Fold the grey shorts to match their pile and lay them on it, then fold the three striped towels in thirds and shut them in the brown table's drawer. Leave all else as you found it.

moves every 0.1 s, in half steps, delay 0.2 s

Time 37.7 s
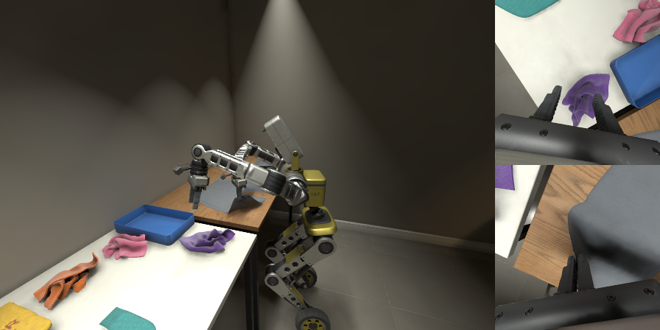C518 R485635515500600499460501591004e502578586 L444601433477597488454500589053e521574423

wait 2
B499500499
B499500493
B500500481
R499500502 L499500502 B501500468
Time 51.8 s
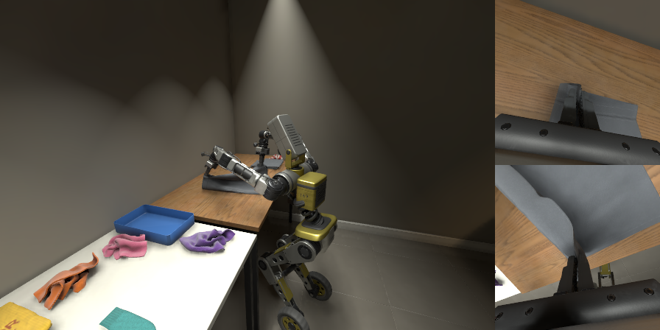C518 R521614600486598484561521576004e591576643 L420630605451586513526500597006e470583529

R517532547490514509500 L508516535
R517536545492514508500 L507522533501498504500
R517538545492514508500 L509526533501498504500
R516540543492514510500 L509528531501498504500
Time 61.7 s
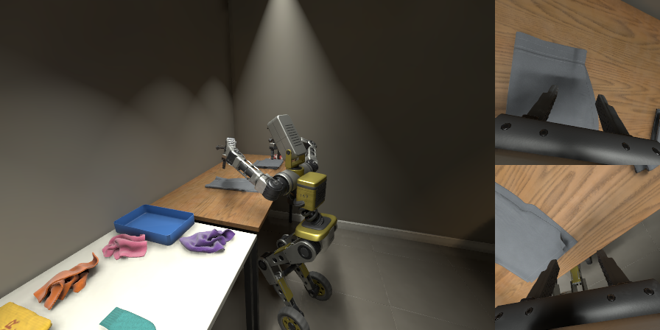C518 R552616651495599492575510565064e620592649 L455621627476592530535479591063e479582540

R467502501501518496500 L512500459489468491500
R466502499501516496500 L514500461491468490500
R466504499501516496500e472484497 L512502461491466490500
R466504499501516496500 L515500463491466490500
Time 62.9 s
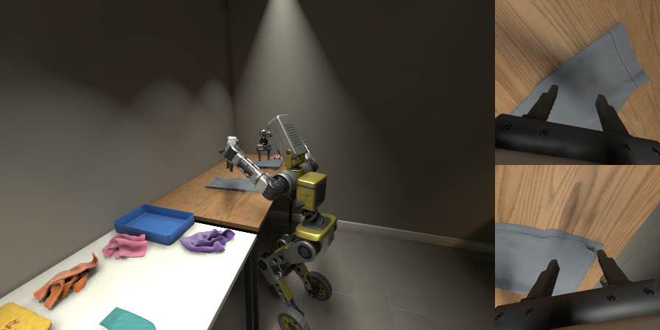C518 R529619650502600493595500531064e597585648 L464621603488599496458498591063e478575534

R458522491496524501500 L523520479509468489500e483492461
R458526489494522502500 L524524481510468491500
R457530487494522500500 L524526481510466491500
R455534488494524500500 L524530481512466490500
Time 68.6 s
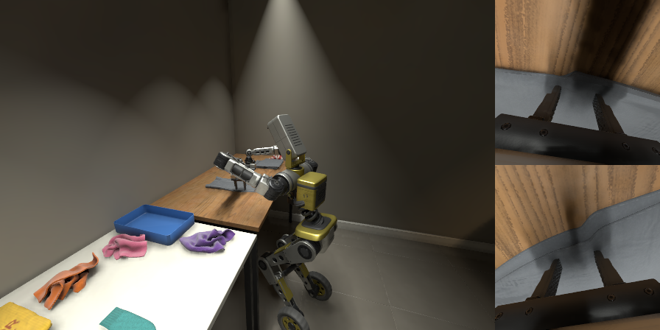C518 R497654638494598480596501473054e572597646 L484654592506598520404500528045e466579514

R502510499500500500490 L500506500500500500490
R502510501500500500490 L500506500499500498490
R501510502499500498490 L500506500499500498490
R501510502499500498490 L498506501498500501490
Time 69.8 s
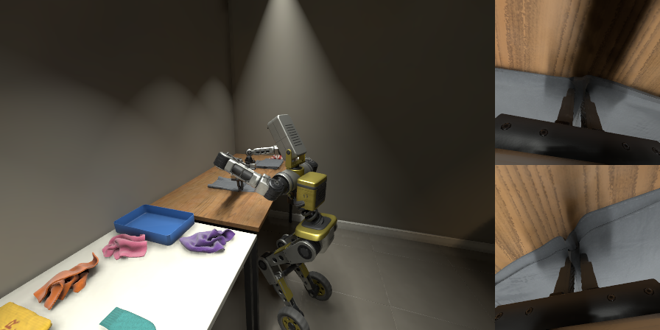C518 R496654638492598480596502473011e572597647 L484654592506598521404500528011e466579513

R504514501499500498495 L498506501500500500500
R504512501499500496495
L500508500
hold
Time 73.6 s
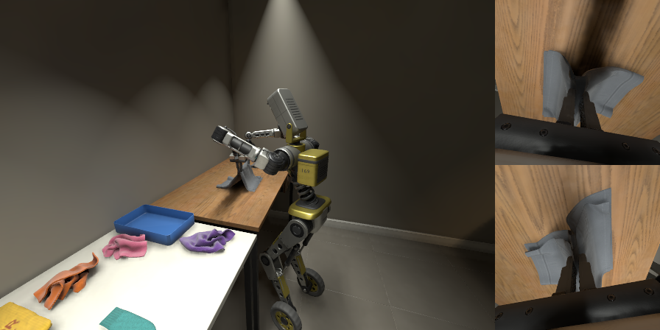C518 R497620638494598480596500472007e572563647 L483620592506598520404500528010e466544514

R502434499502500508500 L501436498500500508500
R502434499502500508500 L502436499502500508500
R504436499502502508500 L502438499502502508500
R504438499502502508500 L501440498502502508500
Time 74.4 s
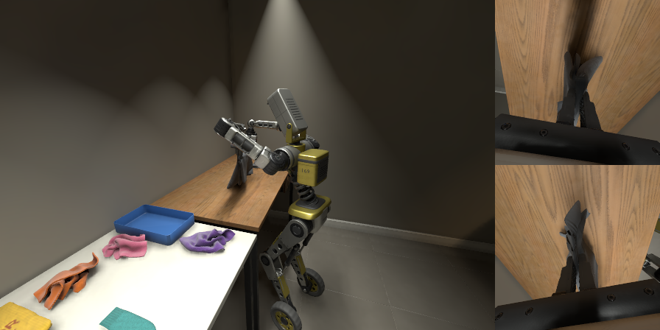C518 R498596638483597484595512471007e578553646 L484595591495597523405488528010e471533509

R517446485506514515500 L501448489504514515500
R521448480507516517500 L501448487507516517500
R526450474507516517500 L500448484507516517500
R531450469506516515500 L499450482507516517500
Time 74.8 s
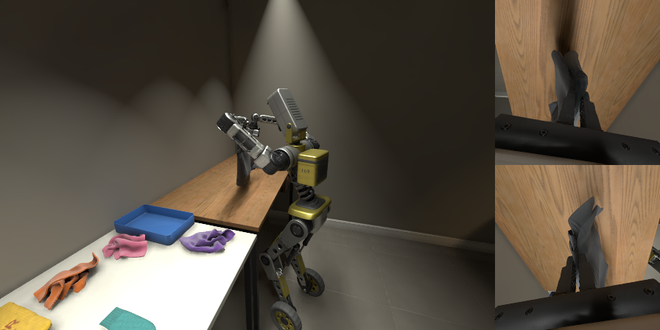C518 R500583636473596489591522465007e585547646 L484584590487595527409478535010e475528505

R527458472506514513500 L500458484506514513500
R523468477505510511500 L498470486505510509500
R515480486502506508500 L500482492502506508500
hold
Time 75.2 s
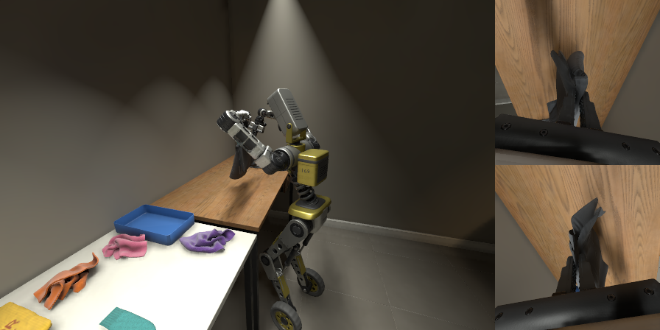C518 R506573630461592498583534457007e595543645 L484573587480592534417466544010e476526498

L500498500
hold
hold
hold
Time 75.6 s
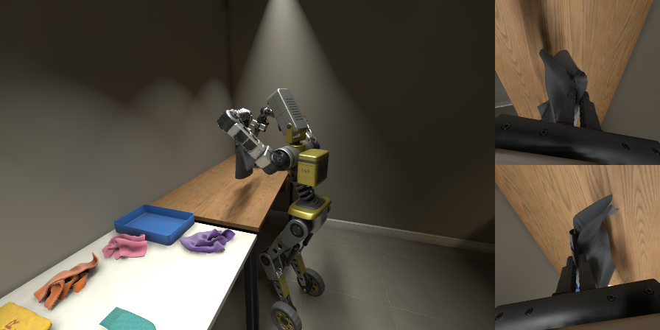C518 R508571628458591500581538455007e598543645 L484571586478591536419462545009e477525497

hold
B498500497
B492500486
B483500471
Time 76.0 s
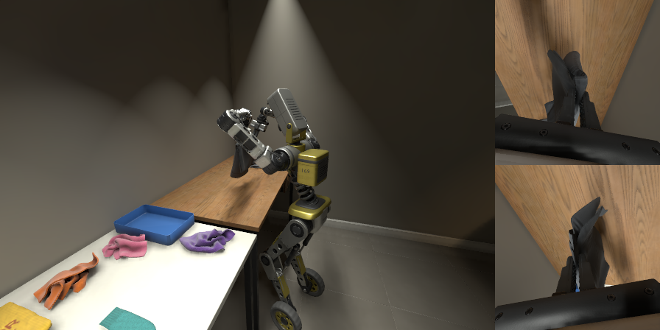C518 R508571628458591500581537455007e598543645 L484571586478591536419463545009e477525497

R506496500 B474501457
L506496498 B467502446
R504498499500502500500 B462502437
L502498499500502500500 B458502431
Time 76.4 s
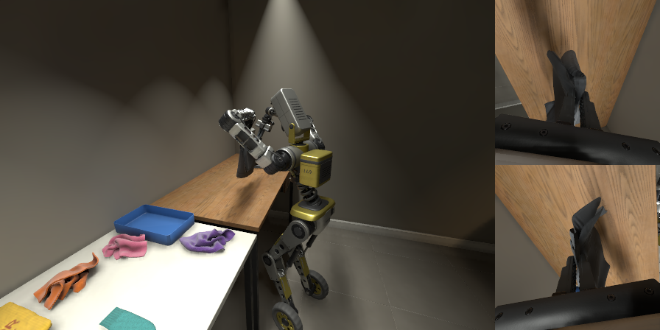C518 R521571629458591503577537449007e612543638 L494571588481591537423463552009e479525500

B457503429
R502498499 B458503430
B461503435
B466502443
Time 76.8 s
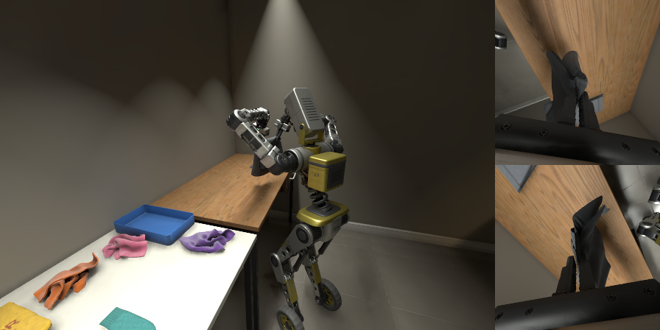C518 R559571623460591513563537432007e654543609 L524571591490591540438463569007e490525509

B473501454
R498500501 L496500501 B481501467
R496500501 B490501482
B498500492
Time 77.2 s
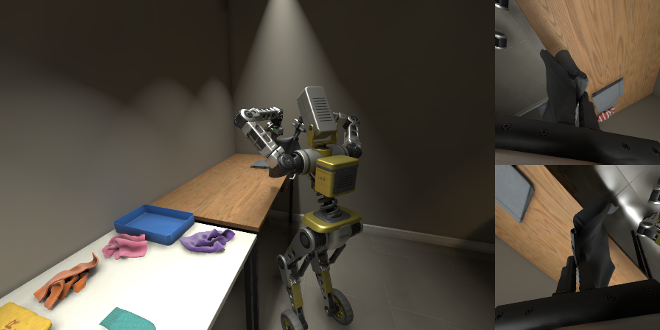C518 R583571615462591519552537423007e671543591 L543571588496591542448463577007e496525512

L496502499 B504500490
R499500502500500500500 L498500501500498500500 B508500480
R502500501 B511499467
L502500501500500500500 B515499455
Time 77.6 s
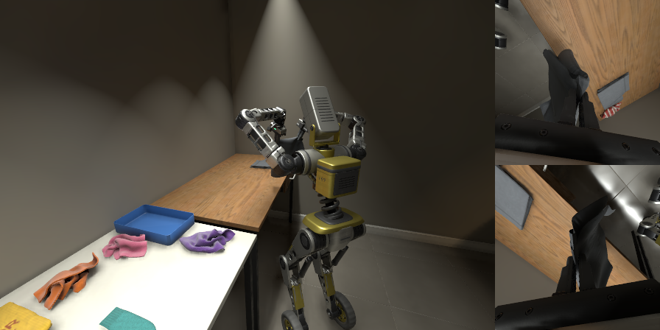C518 R588571614463591520548537421007e675542586 L547571589498591542452463579007e497525515

L504500501500502500500 B518499445
B521499438
B523498432
R502498499 B524498427
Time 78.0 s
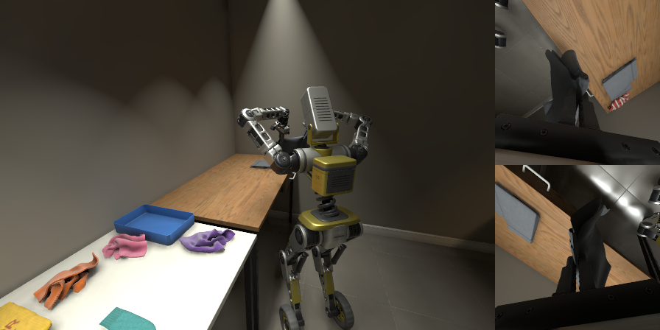C518 R602571621466591525538537415007e684543581 L558571601504591542462463585007e499525534

B525498424
B525498424
B525499425
R502500499 B524499428
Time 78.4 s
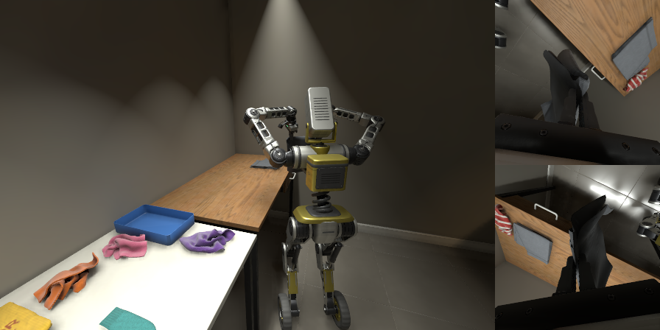C518 R627571627472591532519537409007e698543570 L579571617513591540482463591007e507525565

B522499433
B520498440
R499498498 B517499449
B514499459
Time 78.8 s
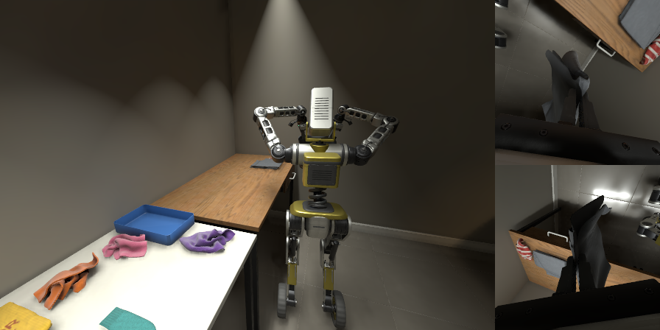C518 R652571628480591537498537407006e710543557 L604571629521591536502463593007e522525594

B510500469
R498498501 B507500480
L496500499
B505500499
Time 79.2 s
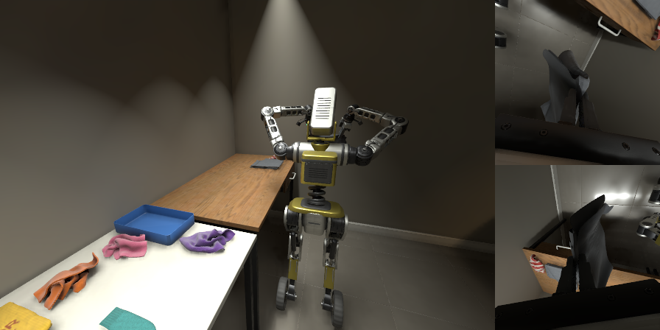C518 R668571626485591539486537408006e715543548 L620571633526591533514463592007e534525609

B512500501
R501500502 B522500500
B532500500
B540500500
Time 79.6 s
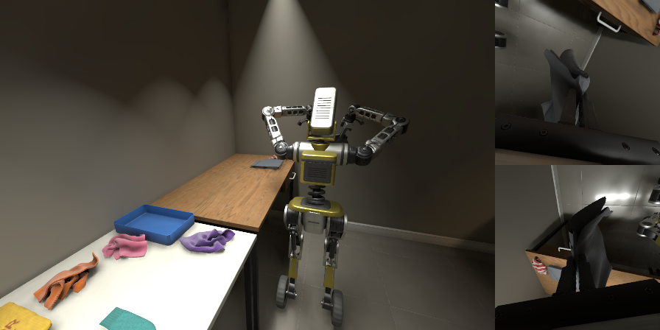C518 R669570627486591540485538409006e716543549 L622571635527591533516462591007e535525613

B547500500
B554500500
L501500502 B559500500
B563500499
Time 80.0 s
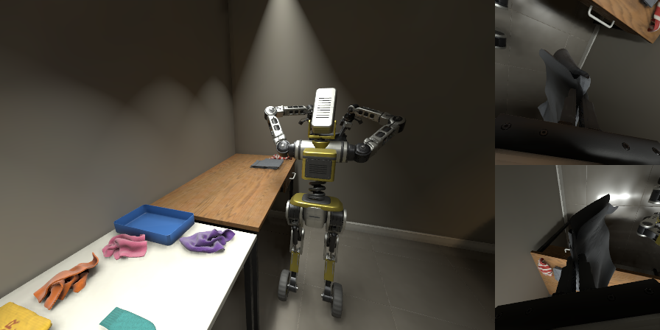C518 R675571643486591540485537409006e722543565 L628571651527591533516463591007e541525628

B566500499
B568500500
B569500500
B568500500
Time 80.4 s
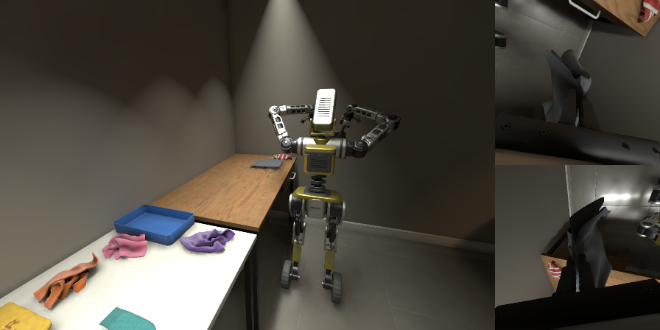C518 R685571669486591540484537409006e732543590 L638571677527591533516463591007e551525654

B566500500
B562500500
B558500500
B553500500
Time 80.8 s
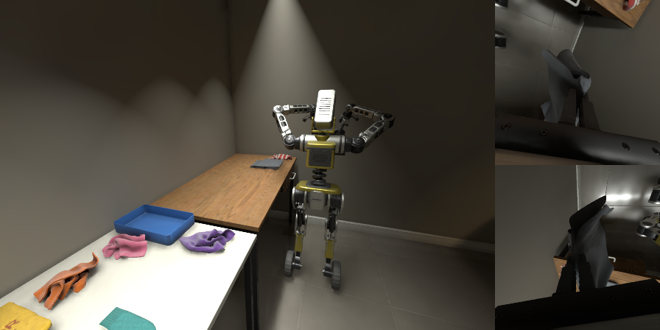C518 R697571701486591539484537408006e745543625 L650571709527591532516463591007e564525689

B546500500
B538500500
B530500500
B522500500
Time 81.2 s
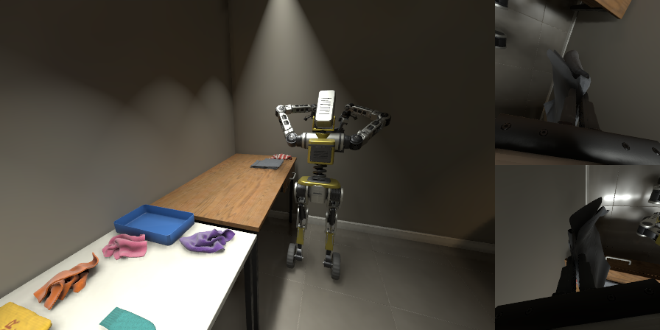C518 R705571720486591539484537408006e751543641 L657571728527591532516463592007e570525704

B513500500
hold
B501500505
B501500512
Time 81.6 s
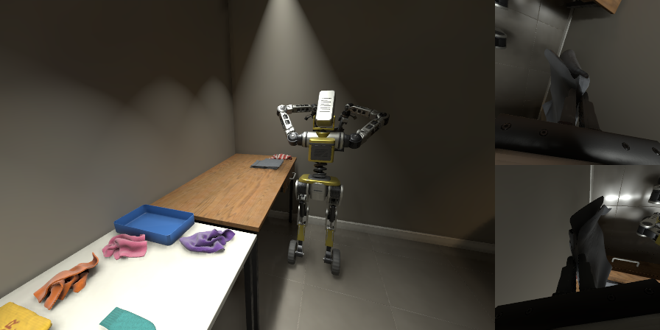C518 R708571729486591539484537408006e755543650 L661571737527591532516463592007e574525714

B502500520
B503500527
R498498501 B504500534
L498498501 B505500541
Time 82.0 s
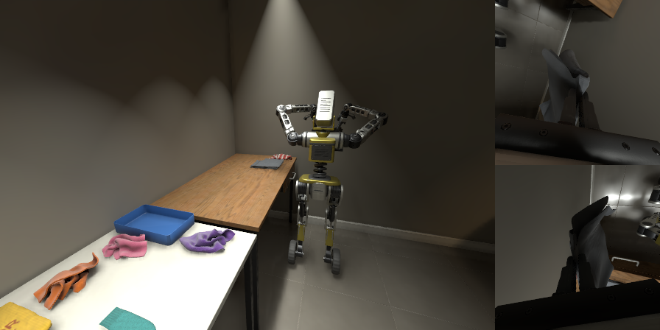C518 R705571732484591539488537408006e754543655 L657571738526591533513463592007e571525712

B506500547
B507500553
L498500499 B507501559
B507501565
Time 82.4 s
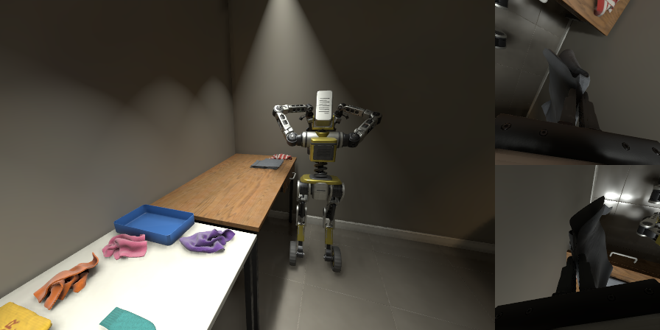C518 R691571743479591536501537407006e750542676 L643571742521591537500463593007e560525703

L498500499500498500500 B508500569
B508500572
R500500500 L500498500 B508501575
B509501579
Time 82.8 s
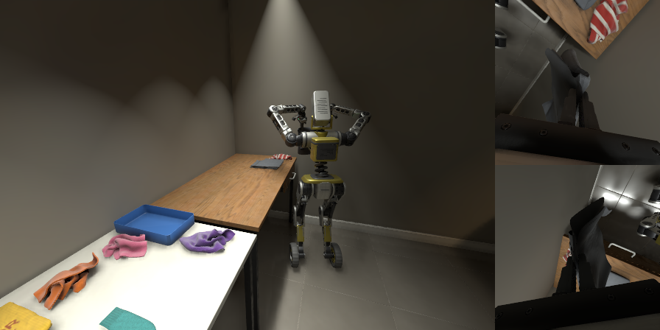C518 R668571754472591531519537409006e739542702 L621571744513591540480463591007e548525688

B509501581
L500500500 B509501582
B509500582
B510500583
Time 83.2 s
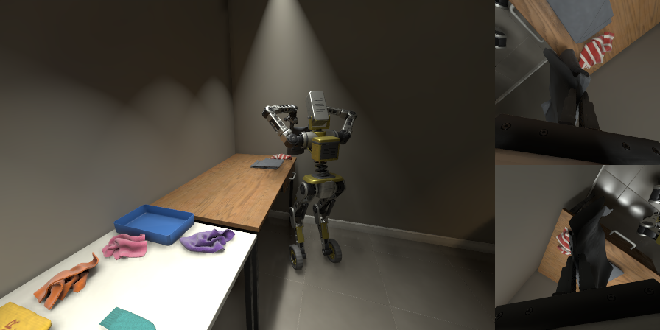C518 R643571761466591525538537415006e725542722 L599571741504591542462463584007e540525674

B510501582
B509501580
B508501578
B508500576
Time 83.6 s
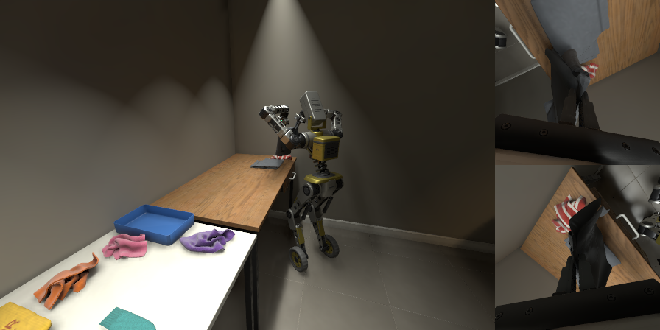C518 R611571762461591515558537427006e701542745 L574571732493591541442463572007e534525652

B508500572
B508500568
B508501563
B507501558
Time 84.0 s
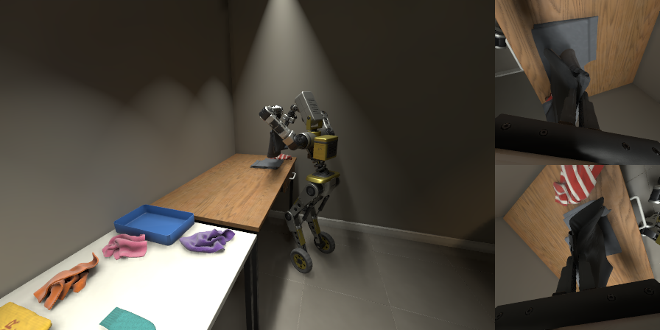C518 R583571756459591506573537443006e674542760 L554571718484591539426463557006e533525631

B506500552
R502498501 B505500547
L502498501 B504500540
B504500533
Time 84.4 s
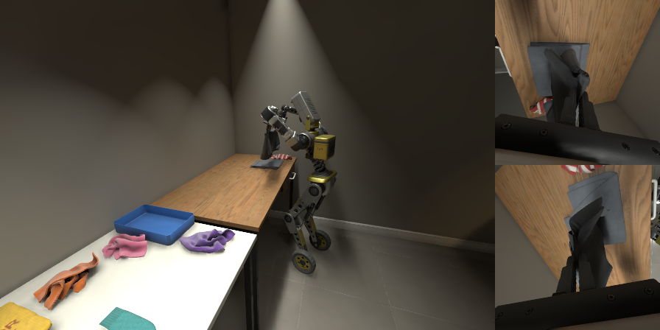C518 R562571747458591499582537457006e652542768 L540571704477591535417463542006e536525615

B503500526
R502500501 B502500519
L500500500 B501500511
R502498501 L501500502
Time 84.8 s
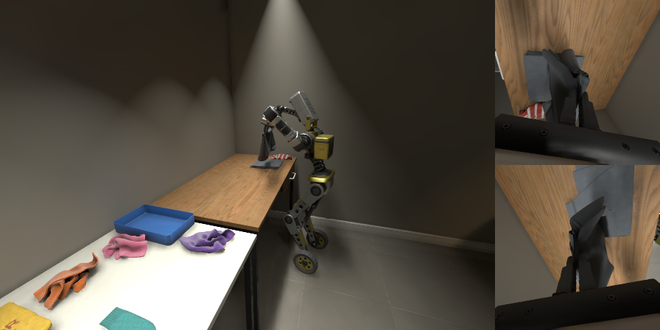C518 R551571740459591494587537467006e636542770 L534571695473591532413463533006e540525605

L501500502
hold
hold
hold
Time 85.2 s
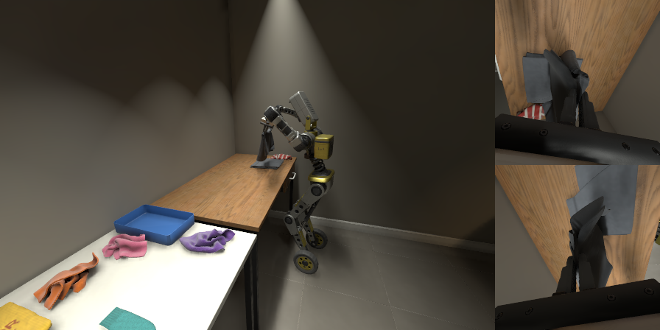C518 R550571739459591493587537468006e636543770 L533571694473591532413463532006e540525605

L500500500
hold
hold
hold
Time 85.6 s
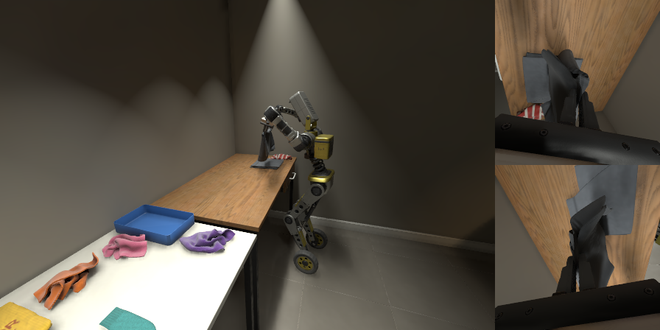C518 R550571739459591493587537468006e636543770 L533571694473591532413463532006e540525605

hold
hold
hold
hold
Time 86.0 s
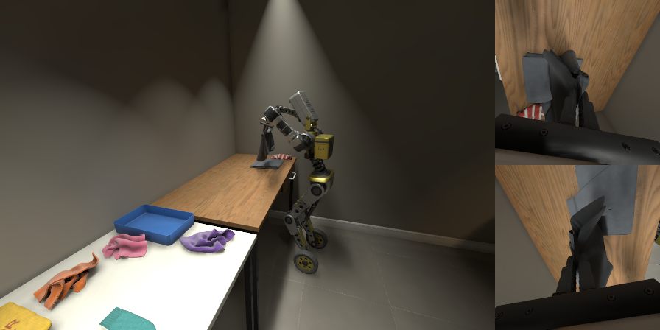C518 R550571739459591493587537468006e636543770 L533571694473591532413463532006e540525605

hold
hold
hold
hold
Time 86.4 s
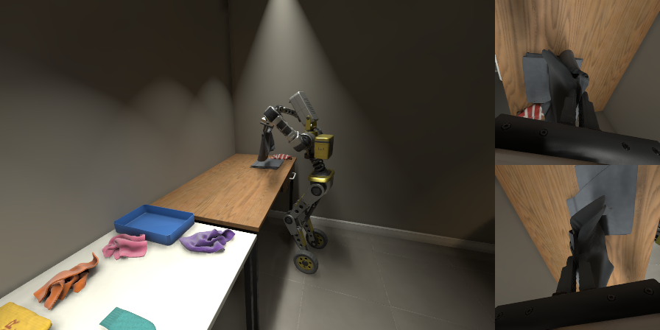C518 R550571739459591493587537468006e636543770 L533571694473591532413463532006e540525605

hold
hold
hold
hold
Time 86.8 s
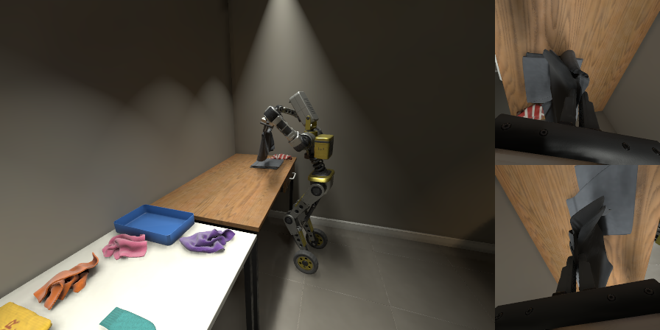C518 R550571739459591493587537468006e636543770 L533571694473591532413463532006e540525605

hold
hold
hold
hold
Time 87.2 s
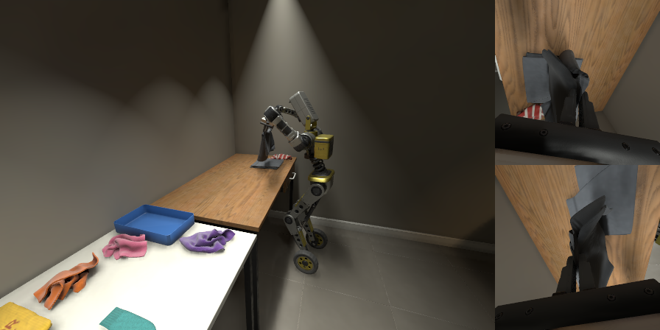C518 R550571739459591493587537468006e636543770 L533571694473591532413463532006e540525605

hold
hold
R501500502 L501498502
R495500512 L495498512
R490500525 L490500524
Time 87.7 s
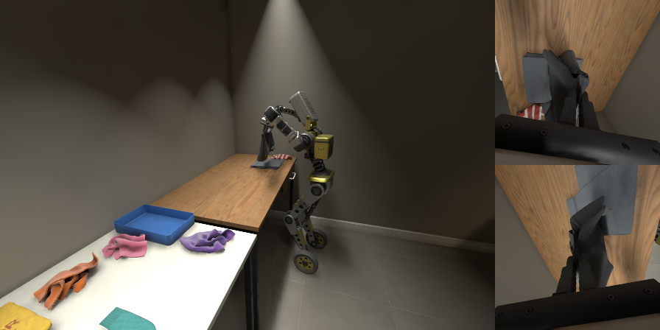C518 R550571739459591493587537468006e636543770 L533571694473591532413463532006e540525605

R482500540501500502500 L484502540501500502500
R478500550 L478502550
R475500553 L475500553501500502500
R473502551501498502500 L473500551
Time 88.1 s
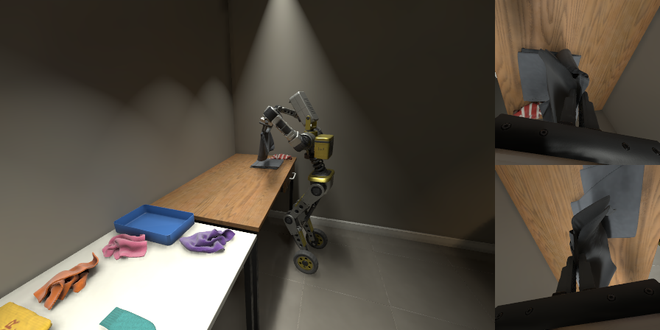C518 R547571746458590493587538468006e635544771 L531571700472591532413462532006e539525610

R473502551 L472502549501500504500
R472500549503500503500 L472502549
R472502547 L472502547
R469502544501500502500 L469502544502500501500
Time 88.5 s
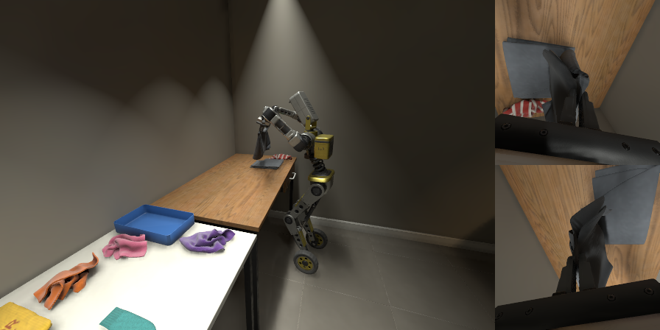C518 R541571757457590493587539468006e632546772 L525571712471590532414461532006e539527621

R466504543501500502500 L468504542503500503500
R466504543501500504500 L466504541
R462506544502500506500 L462506544501500504500e506514544
R457508547 L456510545502500506500
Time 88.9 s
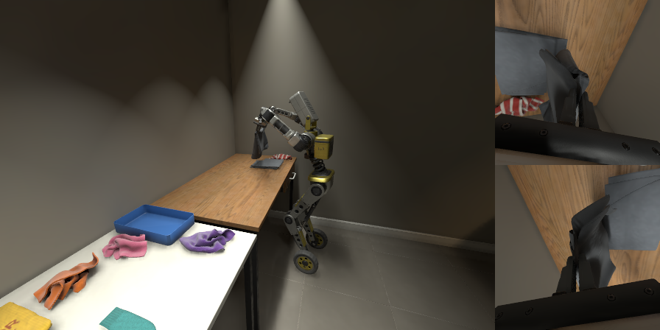C518 R534572767456590494586540469006e627548771 L518572722470590533414460532006e538530631

R451514547503500503500 L453512546
R448518545504500505500 L448516545503498503500
R452520542 L452522542504498505500
R459522538502500506500 L459524538502500506500
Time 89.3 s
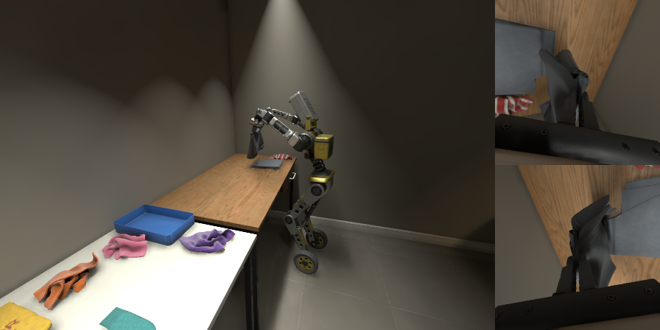C518 R523576779453588495585543469006e616551767 L507575733468588534415457531006e539537645

R469524529 L466524528502500506500
R477528521504500505500 L476528519502500506500
R488534510 L490534509
R501542502 L501542502
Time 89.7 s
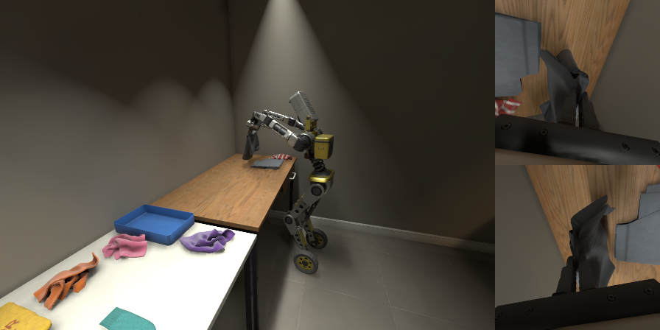C518 R516581785450587496583546470006e608555763 L499581740465587535417454531006e540544652

R510550497e528518526 L508552498
R513556496e530516527 L511558495
R515558496 L517556493
R519554493 L519552493
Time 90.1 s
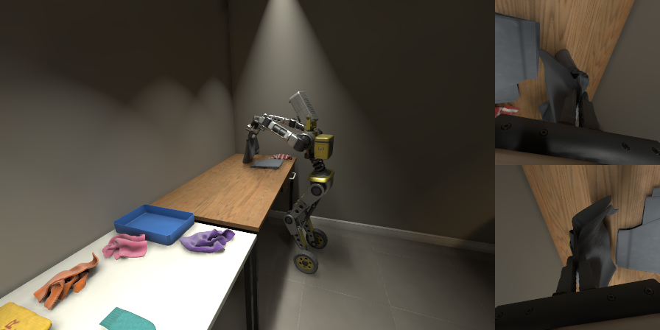C518 R516591785450586497583547470006e611558767 L500591740464587535417453531006e538545651

R525548491 L525548491
R530544490 L528544488
R526534491 L526534491
R521524492 L521524492
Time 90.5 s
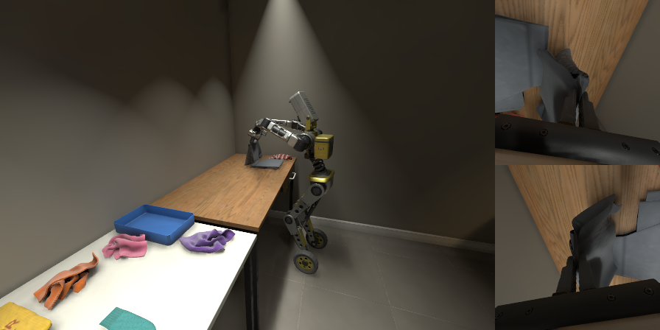C518 R521602783450586497583547470006e618562772 L504602738464587535417453530006e535547648

R512512497 L511512495
hold
hold
hold
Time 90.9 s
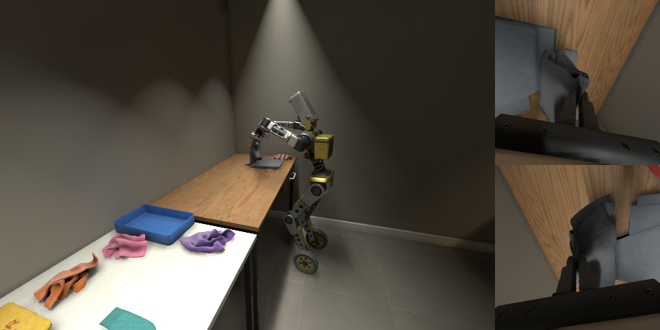C518 R525607782450586497583547470006e624564775 L508607737464586535417453530006e535546647

hold
hold
hold
hold
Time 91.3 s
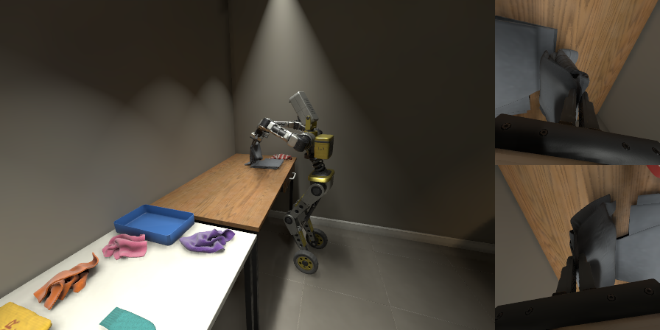C518 R525607782450586496583547470006e624564775 L508607737464587535417453530006e535546647

hold
hold
hold
hold
hold
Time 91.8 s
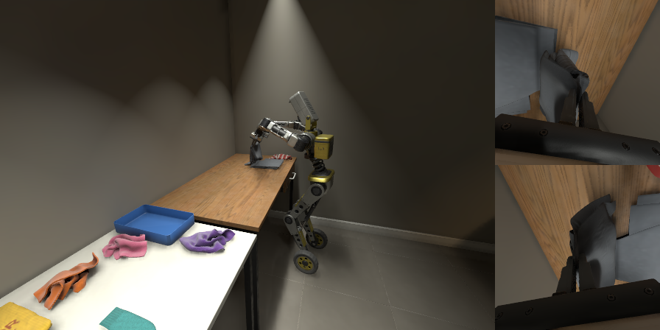C518 R525607782450586496583547470006e624564775 L508607737464587535417453530006e535546647

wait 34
B496500500
B483500500
B467500500
B457500500
B457500500
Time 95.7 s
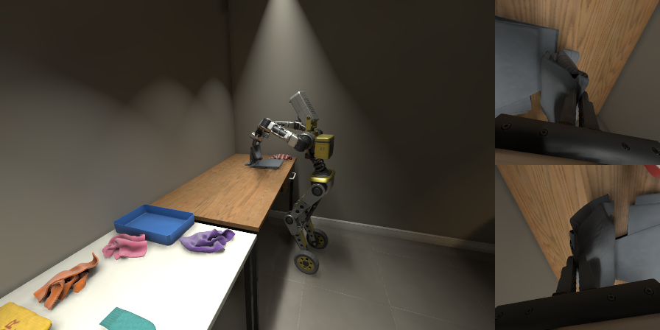C518 R528608780450587496583547470006e630564771 L511608735464587535417454531006e541546643

B466500500
B482500501
hold
hold
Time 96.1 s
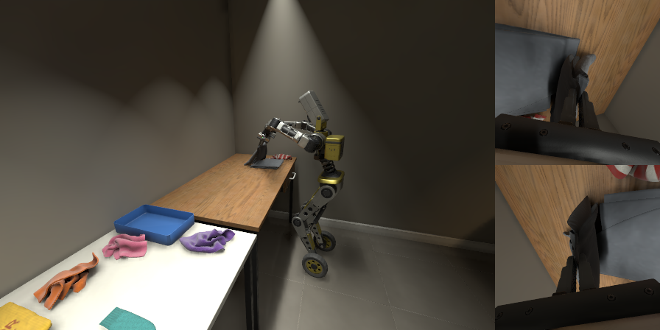C518 R543607771450586497583547470006e642564763 L527607725464586535417453530006e553546635

L498502501
hold
hold
hold
